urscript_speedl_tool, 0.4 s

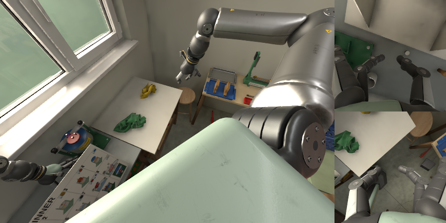R 98 452 522, -13 97 22, 85 0 53, 37, tips 0 -28 145, 23 102 129, 0 26 146, -23 102 129. L -549 740 40, 30 95 -3, -11 0 -99, 27, tips 0 24 144, 23 -102 129, 0 -20 146, -23 -102 130. Base. Camera 843, 0 84 55, 100 0 0

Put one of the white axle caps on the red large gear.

speedl(in_tool([0.000, -0.001, -0.001, 0.00, 0.00, 0.00]), a=5) # right
rq_move(180) # right
set_thumb([0.000, 0.000, 0.000]) # right
set_index([0.000, 0.000, 0.000]) # right
set_middle([0.000, 0.000, 0.000]) # right
set_ring([0.000, 0.000, 0.000]) # right
speedl(in_tool([-0.032, 0.143, 0.089, 0.00, -0.02, -0.02]), a=5) # left
rq_move(197) # left
set_thumb([0.000, 0.002, 0.003]) # left
set_index([0.000, -0.002, -0.002]) # left
set_middle([0.000, -0.009, 0.003]) # left
set_ring([0.000, -0.003, -0.003]) # left
set_base([0.000, 0.000, 0.000])
